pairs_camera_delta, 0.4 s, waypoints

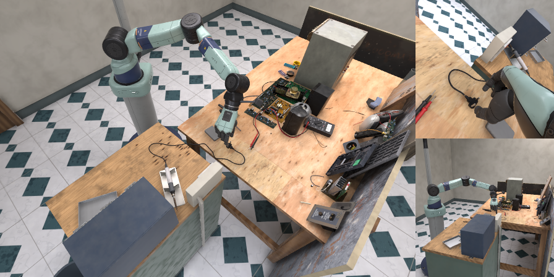R 93 2 953, 9 63 77, -47 71 -53, 22, tips 15 21 124, 15 72 125, 7 44 74, -10 40 66, -21 39 60. Camera 827, 0 -59 -81

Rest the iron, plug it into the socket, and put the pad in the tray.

position x=+0 y=+26 z=+37 rotation rx=+0.3 ry=+8.0 rz=+10.7 thumb thumb_x=+0 thumb_y=-1 thumb_z=+0 index index_x=+0 index_y=+0 index_z=+0 middle middle_x=+0 middle_y=+0 middle_z=+0 ring ring_x=+0 ring_y=+1 ring_z=-1 little little_x=+0 little_y=+0 little_z=+0
